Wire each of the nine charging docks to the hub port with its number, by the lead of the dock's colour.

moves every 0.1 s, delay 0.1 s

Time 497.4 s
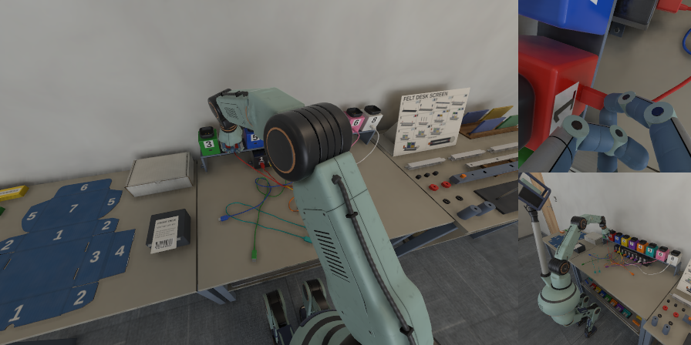C549 R472622392498595530497530405014t500528602i509503646m496506644e516541302

Ri506504500m493504501
Ri511506499m489507500
Ri511506499m489506499
Ri507504500m488506500
Ri500501501m495500502
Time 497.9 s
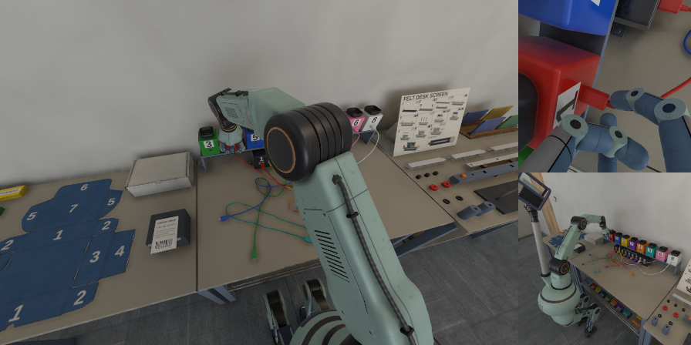C549 R472622393498595531497531405026t500528602i517508644m488511644e516541302

Ri497500502m500497503
hold
Rm503497501
Ri498500500
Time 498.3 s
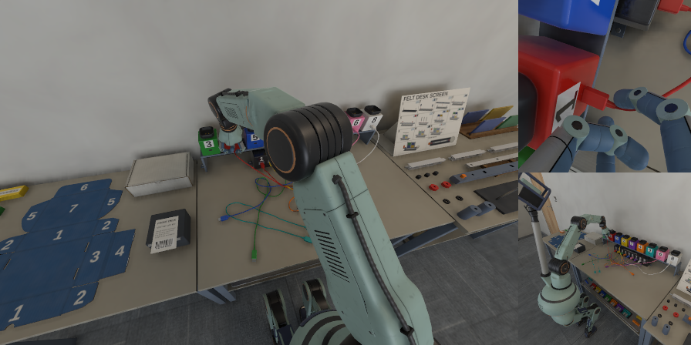C549 R472622393498595531497531405029t500528602i517509646m484511646e516541302

hold
Rm500499500
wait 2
R513487497
R529477493500501500500
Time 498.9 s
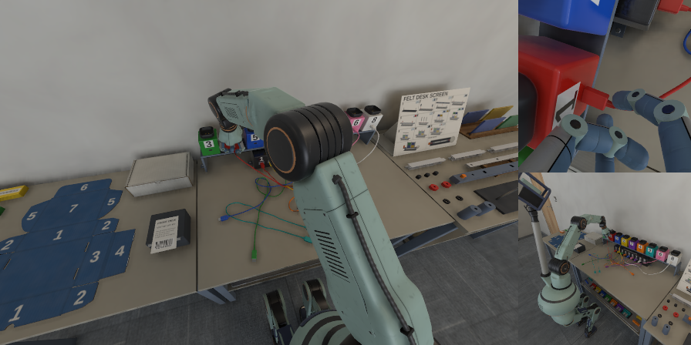C549 R472622393498595531497531405026t500528602i515509646m485509646e516541302

R546482491500507500500
R556495491501513499500
R559503493501518499500
R559505493501521499500
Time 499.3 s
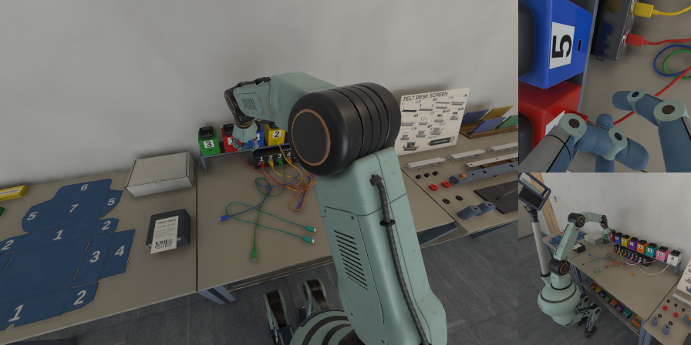C549 R490616389501595532488531406026t500528602i515509646m485509646e525531295

R558506492501524499500
R557506492501525499500
R557506493501526498500
R556506493501527497500
